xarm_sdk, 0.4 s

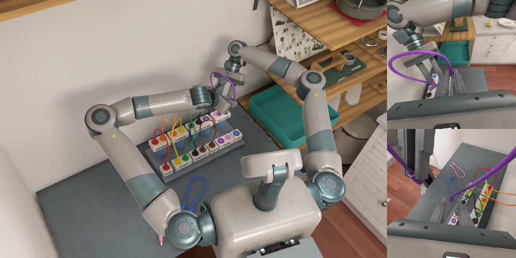R 635 -103 362, -45 38 -81, 78 60 -15, 33. L 566 -118 462, 33 -70 -64, -91 -42 0, 13. Base. Camera -345 375 1559, 59 -21 -78, -30 -95 3
right.set_servo_cartesian([634.7, -103.1, 362.2, -169.3, -35.0, 121.5])
right.set_gripper_position(217)
left.set_servo_cartesian([566.4, -117.6, 461.7, -180.0, -50.2, -65.0])
left.set_gripper_position(88)
base.move(0.0, 0.0, 0.0)

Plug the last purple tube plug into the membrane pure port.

right.set_servo_cartesian([626.2, -94.7, 352.0, -169.5, -35.3, 121.1])
left.set_servo_cartesian([566.5, -117.4, 461.6, -179.9, -50.2, -65.0])
left.set_gripper_position(0)
base.move(0.2, 0.0, 0.0)
